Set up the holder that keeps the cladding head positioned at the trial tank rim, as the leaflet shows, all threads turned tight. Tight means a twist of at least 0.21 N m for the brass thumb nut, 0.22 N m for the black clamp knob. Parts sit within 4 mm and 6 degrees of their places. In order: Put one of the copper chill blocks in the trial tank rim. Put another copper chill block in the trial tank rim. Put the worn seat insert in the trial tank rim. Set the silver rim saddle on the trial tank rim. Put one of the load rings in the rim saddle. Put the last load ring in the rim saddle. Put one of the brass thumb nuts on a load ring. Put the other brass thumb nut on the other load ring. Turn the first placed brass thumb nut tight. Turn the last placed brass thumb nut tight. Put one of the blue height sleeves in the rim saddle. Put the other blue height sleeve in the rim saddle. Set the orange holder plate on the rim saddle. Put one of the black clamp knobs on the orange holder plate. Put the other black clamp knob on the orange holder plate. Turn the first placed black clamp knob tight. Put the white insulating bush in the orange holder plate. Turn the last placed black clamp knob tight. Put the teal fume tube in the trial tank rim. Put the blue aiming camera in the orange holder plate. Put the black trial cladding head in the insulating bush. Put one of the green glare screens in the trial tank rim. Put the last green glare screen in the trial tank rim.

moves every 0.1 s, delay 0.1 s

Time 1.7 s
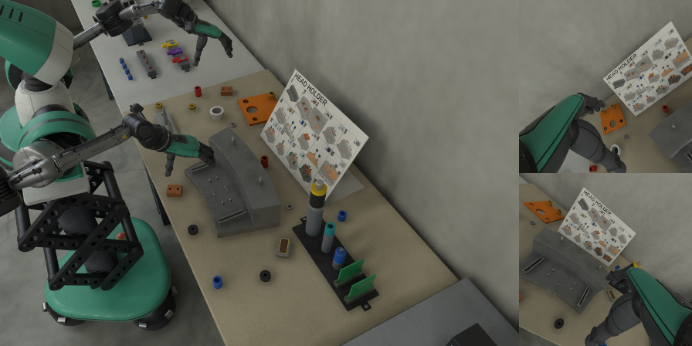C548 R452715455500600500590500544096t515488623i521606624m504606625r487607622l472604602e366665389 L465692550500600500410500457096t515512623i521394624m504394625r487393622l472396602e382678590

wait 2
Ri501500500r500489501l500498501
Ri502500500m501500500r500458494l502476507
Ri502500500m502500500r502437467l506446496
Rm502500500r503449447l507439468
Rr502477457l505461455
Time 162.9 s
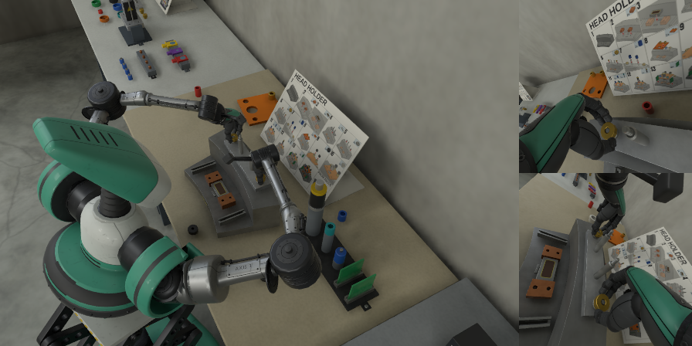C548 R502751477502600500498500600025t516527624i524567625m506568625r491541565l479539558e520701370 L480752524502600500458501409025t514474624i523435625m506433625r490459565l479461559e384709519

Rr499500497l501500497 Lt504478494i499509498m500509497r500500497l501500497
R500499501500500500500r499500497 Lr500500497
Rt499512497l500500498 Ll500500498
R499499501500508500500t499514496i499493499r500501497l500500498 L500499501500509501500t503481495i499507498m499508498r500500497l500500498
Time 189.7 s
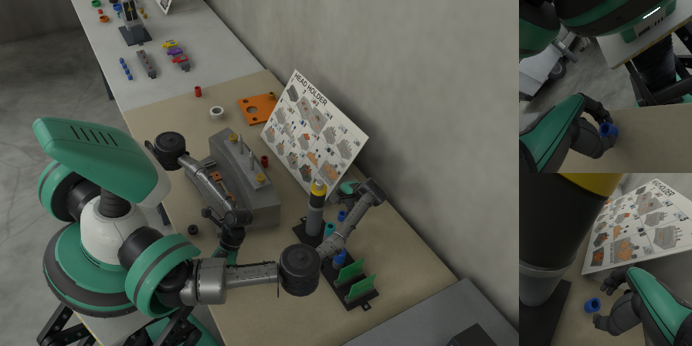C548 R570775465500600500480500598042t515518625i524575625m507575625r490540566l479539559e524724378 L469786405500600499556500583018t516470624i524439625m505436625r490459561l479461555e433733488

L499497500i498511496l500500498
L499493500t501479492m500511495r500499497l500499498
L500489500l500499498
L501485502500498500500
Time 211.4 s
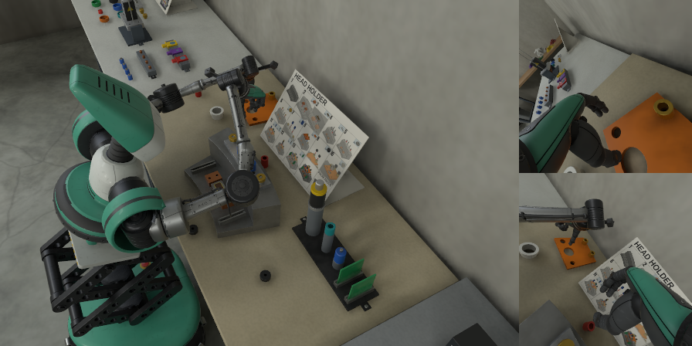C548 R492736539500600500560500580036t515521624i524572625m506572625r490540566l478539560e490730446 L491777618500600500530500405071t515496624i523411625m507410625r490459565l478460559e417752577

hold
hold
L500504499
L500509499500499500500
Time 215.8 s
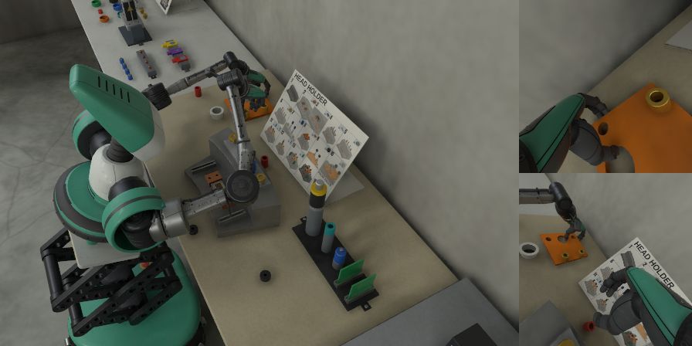C548 R492736539500600500560500580036t515521624i524572625m506572625r490540566l478539560e490730446 L502789627500600500407500464055t514488624i524418625m507418625r490457556l478459551e403757585

L500500499499505500500t499492500i499504500m500504500
Lt500501500i499500500m500499500
Lt500501500i500499500m500499500
L499501499500501500500t500502500i500498500m500499500
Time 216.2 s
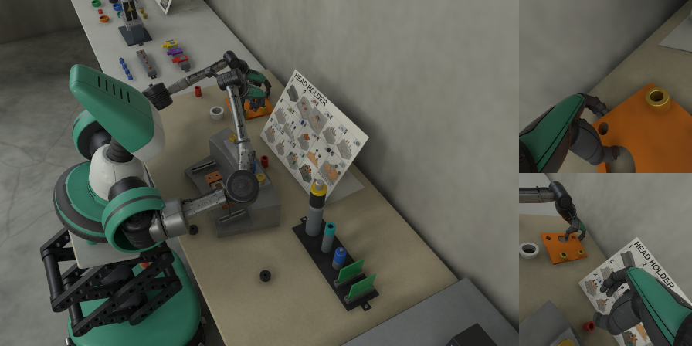C548 R492736539500600500560500580036t515521624i524572625m506572625r490540566l478539560e490730446 L502789627500600500405500468058t514490625i523416625m507416625r490457556l478459551e404757585

Lt500502500i500498500m500498500
Lt500506500i500495500m500495500r500501501l500501501
Lt501507500i500492500m500491500r500502504l500501504
L500500500i500495500m499491500l500501503
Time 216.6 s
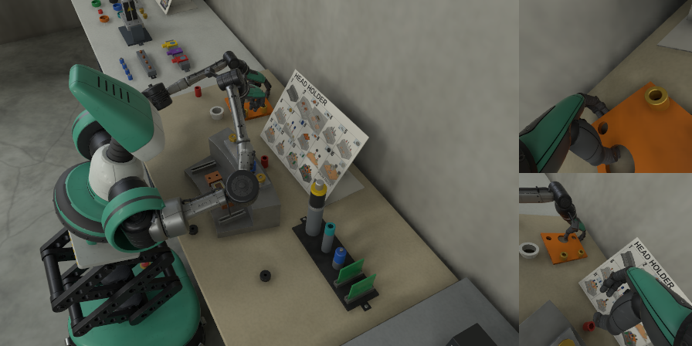C548 R492736539500600500560500580036t515521624i524572625m506572625r490540566l478539560e490730446 L502789627500600500405500468068t514495625i524411625m507412625r490458558l478459552e404757585

Lt501502500i500499500m499492500r500501507l501501506
Li500502500m499495500l501501504
Lr500500504l501501504
L500499500r500500502
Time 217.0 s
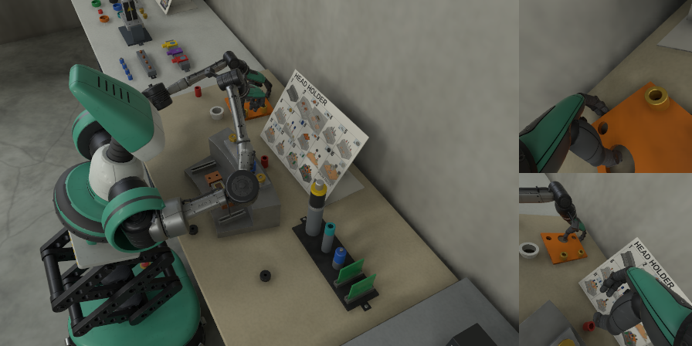C548 R492736539500600500560500580036t515521624i524572625m506572625r490540566l478539560e490730446 L502789627500600500405500468074t515497625i524410625m506405625r490459564l479461558e404757585

L500497500m500499500
L500493500m500501500r500500501
L500489499m500504500
L500485499m500505500
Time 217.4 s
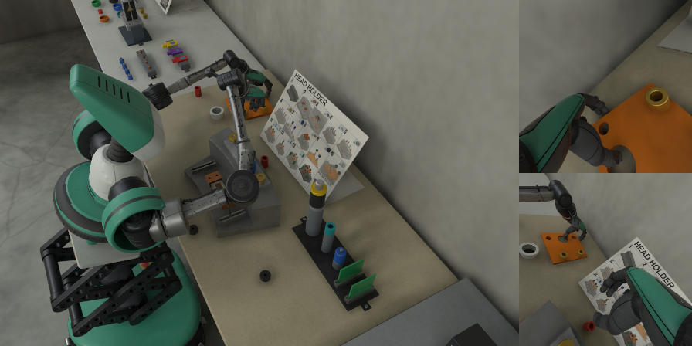C548 R492736539500600500560500580036t515521624i524572625m506572625r490540566l478539560e490730446 L502787627500600500405500468074t515497625i524410625m506406625r490459566l479461559e404756585

L500482500
L499482499500496500500t500507500i500493500m500495500
L499482496500490500500t500512499i500490500m501488500
L498484493500482500500t500514498i500487499m500486500e493496504
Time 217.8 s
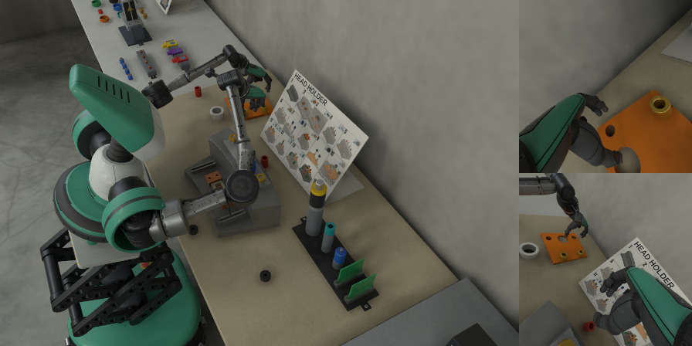C548 R492736539500600500560500580036t515521624i524572625m506572625r490540566l478539560e490730446 L502780626500600500407500463085t515503625i524404626m506403625r490459566l479461559e404754586

L497486490500475500500e493497504
L496489487500468500500i500495499m500496500e496498502
L496489483500463500500
L495489481501459500500
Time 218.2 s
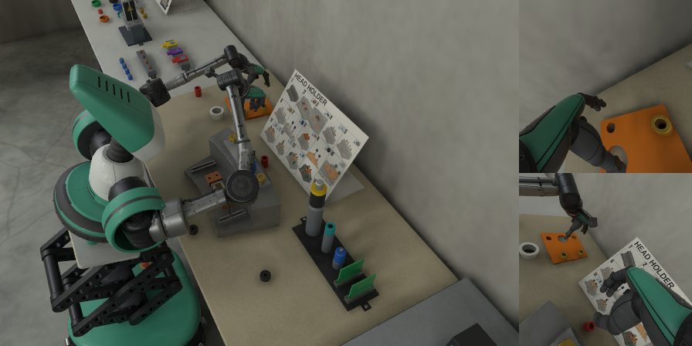C548 R492736539500600500560500580036t515521624i524572625m506572625r490540566l478539560e490730446 L500775621501600500430500428096t515512623i524394624m506394625r490459566l479461559e403753587

L495490479501457500500
L495492478500457500500
L494493478500458501500
L494495480500461501500
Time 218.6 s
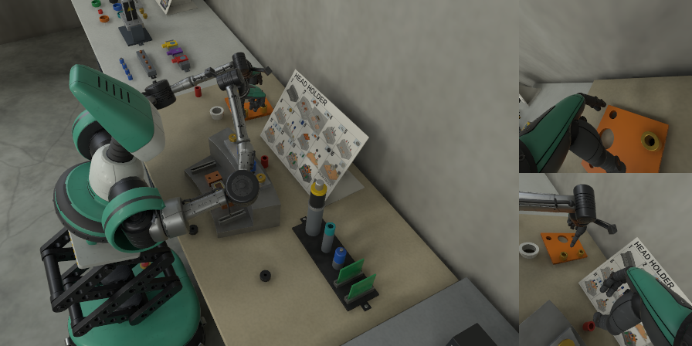C548 R492736539500600500560500580036t515521624i524572625m506572625r490540566l478539560e490730446 L498772613501600501482501402096t515512623i524394624m506394625r490459566l479461559e411751582

L495497481500465501500
L496500484500470501500e523491483
L497502487500476501500e516484489
L497505491499483501500e508481495
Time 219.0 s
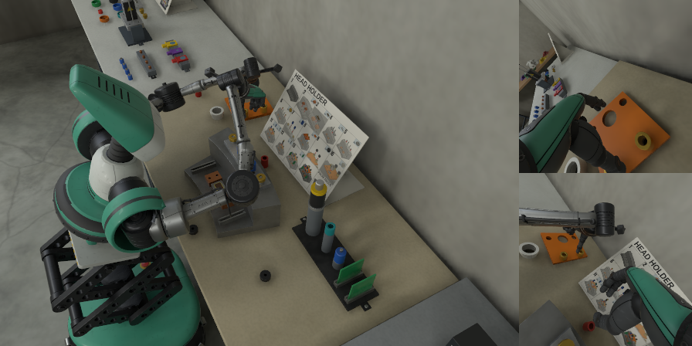C548 R492736539500600500560500580036t515521624i524572625m506572625r490540566l478539560e490730446 L496772607501600502524501403096t515512623i524394624m506394625r490459566l479461559e420748576

L497507494499490501500e503488498
L498506497500495500500e501496500
L500504498500498500500
hold
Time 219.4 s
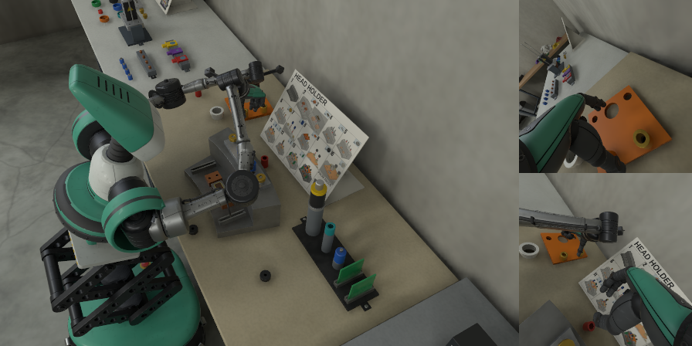C548 R492736539500600500560500580036t515521624i524572625m506572625r490540566l478539560e490730446 L495774606500600502534501406096t515512623i524394624m506394625r490459566l479461559e420745575

L500499500
hold
hold
hold
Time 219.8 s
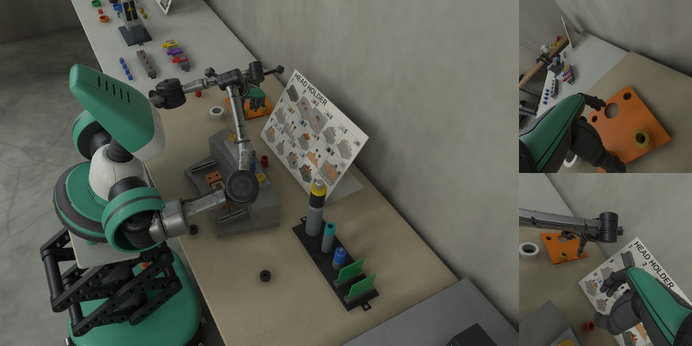C548 R492736539500600500560500580036t515521624i524572625m506572625r490540566l478539560e490730446 L495774606500600501534501406096t515512623i524394624m506394625r490459566l479461559e420745575

hold
L500504500
L500509500
L500514500
L500517501
L500520501500501500500
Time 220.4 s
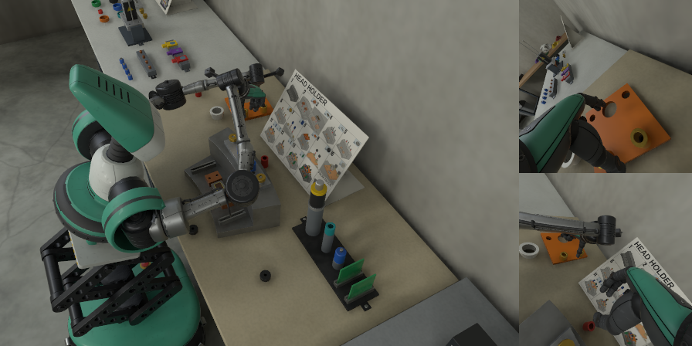C548 R492736539500600500560500580036t515521624i524572625m506572625r490540566l478539560e490730446 L495778606500600501534501406096t515512623i524394624m506394625r490459566l479461559e420747575

L500521501
L500519500
L499515500
L500510499
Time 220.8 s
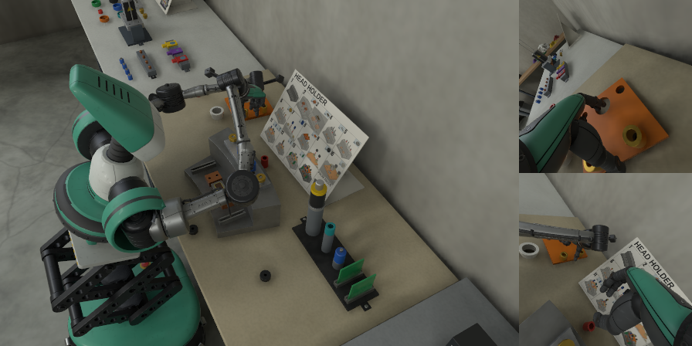C548 R492736539500600500560500580036t515521624i524572625m506572625r490540566l478539560e490730446 L495786606500600501533501406096t515512623i524394624m506394625r490459566l479461559e419751576

L500505500t500492502i500506501m500503500
L500502500t500490502i500512501m500508500
L499501500t500491501i500512501m500512500
L499502500t500496501i500501500m500499500
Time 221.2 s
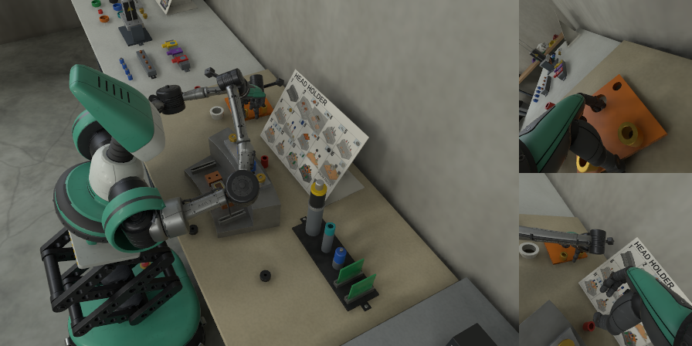C548 R492736539500600500560500580036t515521624i524572625m506572625r490540566l478539560e490730446 L496788606500600501533501406094t515509623i524400625m506399625r490459566l479461559e419752576

Lt500481503i499507502m500503501r500500499l500500499
L500502500t501466503i499514503m500511501r500500497l500500498
R500500500 Lt501455500i499522503m500519500l501500497
L499503501t502457500r500500497
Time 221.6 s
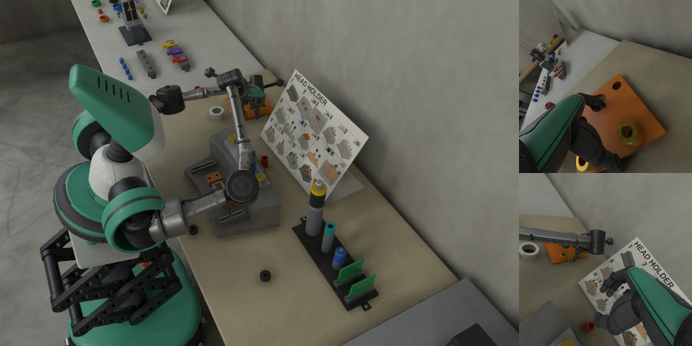C548 R492736539500600500561500580036t515521624i524572625m506572625r490540566l478539560e490730446 L496789606500600501533501406092t515507624i524400625m506399626r490459564l479461558e419752576

Lt502457499i499523502m500519499r500500497l501499497
hold
L499503501500500501500r500500497l500500498
Ll500500498
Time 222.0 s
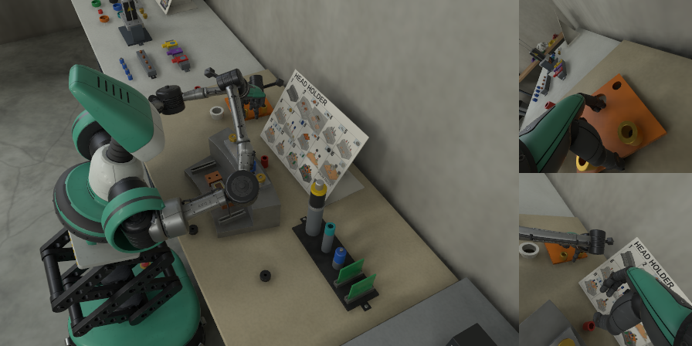C548 R492736539500600500560500580036t515521624i524572625m506572625r490540566l478539560e490730446 L496789606500600501533501406092t515507624i524400625m507400626r491460560l479460554e419752576

Lr499499497l500500498
L499501501
L499499501
L499493501r500499498l500499499
L499484501
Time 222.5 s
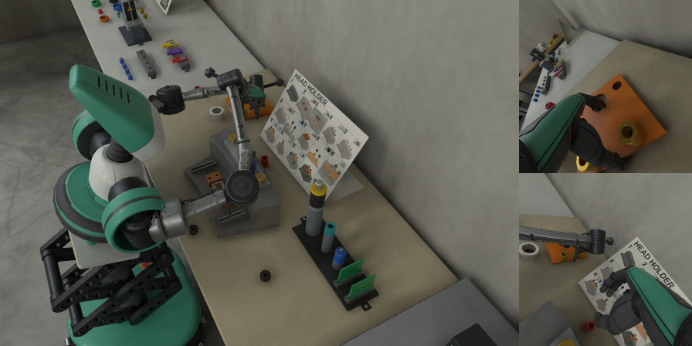C548 R492736539500600500561500580036t515521624i524572625m506572625r490540566l478539560e490730446 L496788606500600501533501406092t515507624i524400625m507400626r490459558l479460552e419752576

L500481501
L500484499r500499499l500499499
L499489498
hold
